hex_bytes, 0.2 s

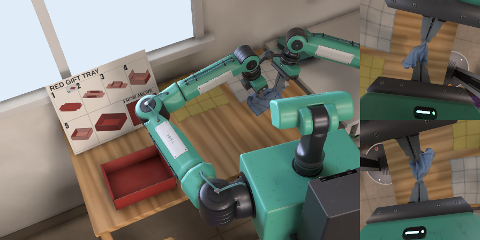R 272 1101 1183, -27 96 -13, -40 1 92, 3. L 200 1100 1153, 27 95 13, 41 0 -91, 2. Base. Camera 2040, -7 72 69, 100 9 0

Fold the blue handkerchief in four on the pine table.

81C80F7E0800800800FD77F17F07D7800800800FE3800800800
